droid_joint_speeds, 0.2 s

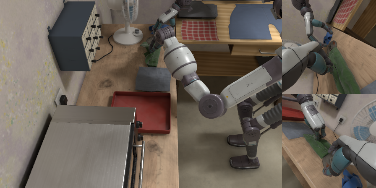R joints 72 76 -57 116 69 -39 20, 668 -326 899, 8 17 -98, 91 39 14, 65, tips 21 15 153, 29 101 155, 6 101 154. L joints 75 14 -52 97 53 -64 -45, 738 -183 892, 47 -12 -87, 11 99 -8, 0, tips 20 -44 154, 29 -60 154, 7 -57 152. Torso joints 436. Base. Camera 677 1075 1855, 8 -67 -74, -100 -7 -4

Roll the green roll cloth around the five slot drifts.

[0.00, 0.00, 0.00, 0.00, 0.00, 0.00, 0.00, 0.45, 0.000, 0.000, 0.000, 0.000, 0.000, 0.000, 0.000, 0.000, 0.000, -0.14, 0.07, -0.03, 0.19, -0.21, 0.14, 0.03, 1.00, 0.000, 0.000, 0.000, 0.000, 0.000, 0.000, 0.000, 0.000, 0.000, 0.000, 0.000, 0.000, 0.00]
